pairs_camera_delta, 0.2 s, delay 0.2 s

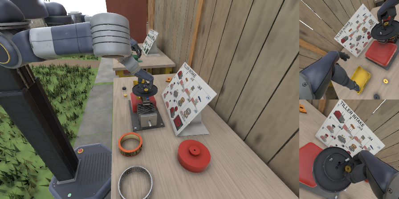R -21 -58 774, -2 83 55, 98 -10 19, 7, tips 16 31 124, 15 64 125, 6 43 70, -10 40 62, -21 40 56. L -129 -323 981, -1 83 56, -98 -13 18, 94, tips 15 7 124, 24 -102 125, 6 -101 125, -10 -40 66, -21 -39 59. Base. Camera 606, 1 -83 -56

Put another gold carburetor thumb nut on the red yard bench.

R: position x=-1 y=+0 z=+0 rotation rx=+1.1 ry=-33.6 rz=-22.1 grip=-7 thumb thumb_x=+0 thumb_y=+15 thumb_z=-4 index index_x=+2 index_y=-16 index_z=-5 middle middle_x=+0 middle_y=+0 middle_z=-4 ring ring_x=+0 ring_y=+0 ring_z=-3 little little_x=+0 little_y=+1 little_z=-3 | L: position x=+0 y=+1 z=+1 grip=-1 thumb thumb_x=+0 thumb_y=+0 thumb_z=+0 index index_x=+0 index_y=+0 index_z=+0 middle middle_x=+0 middle_y=+0 middle_z=+0 ring ring_x=+0 ring_y=+0 ring_z=+0 little little_x=+0 little_y=+0 little_z=+0 | base forward=+0 left=+0 turn_left=+0.0
